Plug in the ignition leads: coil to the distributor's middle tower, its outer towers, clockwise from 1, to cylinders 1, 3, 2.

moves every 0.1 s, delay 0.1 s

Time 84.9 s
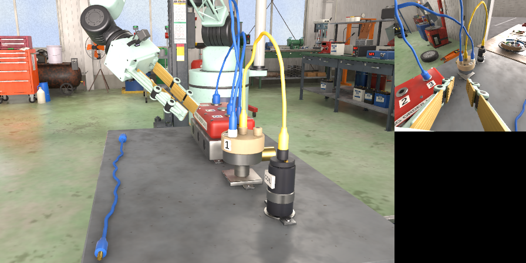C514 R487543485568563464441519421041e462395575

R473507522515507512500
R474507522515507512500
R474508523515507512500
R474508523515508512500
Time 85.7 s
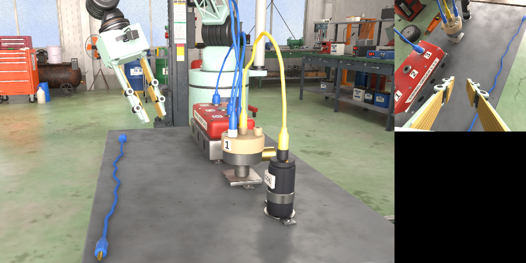C514 R462551507535592484416523450040e468381586

R474510526514509513500
R474511526513509513500
R475511527513509513500
R474512528513509513500
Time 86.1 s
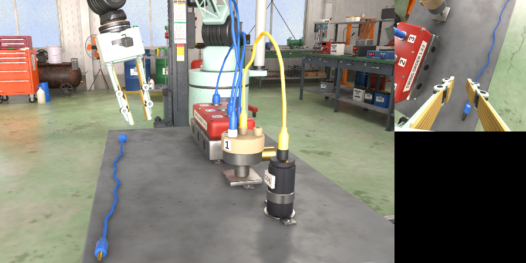C514 R450556519518598497407516467041e469380586

R475512527513509513500
R476510526512508512500
R481509521510507511500
R485507516508506509500
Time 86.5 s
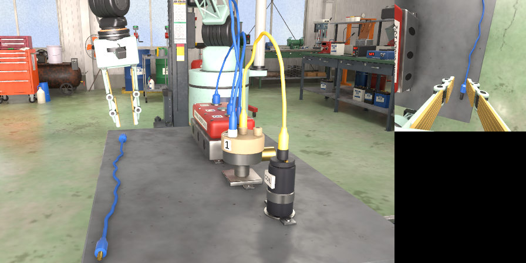C514 R440560530504599511402506481041e470382584

R490505511506504507500
R494503507504502505500
R498501503
hold
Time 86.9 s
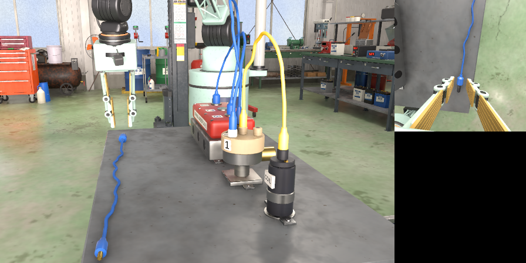C514 R437562533498599516401501486041e470383583

hold
hold
R500507502501500500500
R500515503
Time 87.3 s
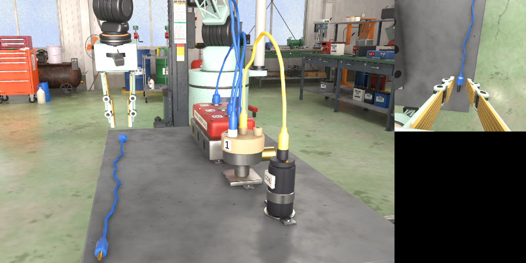C514 R437562533498599516401500485041e471383582

R499521504501500501500
R499522504
R500518503
R500514503
